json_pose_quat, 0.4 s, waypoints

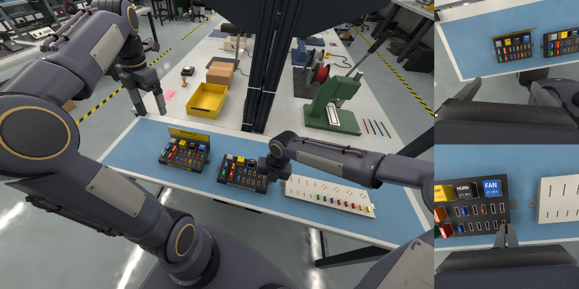R 408 37 64, 0 0 -100, 27 -96 0, 4. L 298 457 337, 0 0 -100, 0 -100 0, 110. Base. Camera 38 43 651, 56 34 -76, 52 -85 0
{"right": {"position": [0.408, 0.037, 0.064], "rotation": [0.002, 0.991, 0.134, 0.000], "gripper": 0.004}, "left": {"position": [0.298, 0.457, 0.337], "rotation": [0.001, 1.000, 0.000, -0.001], "gripper": 0.110}, "base": [0.000, 0.000, 0.000]}

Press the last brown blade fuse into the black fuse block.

{"right": {"position": [0.406, 0.043, 0.059], "rotation": [0.000, 0.991, 0.135, 0.001], "gripper": 0.000}, "left": {"position": [0.298, 0.456, 0.337]}}
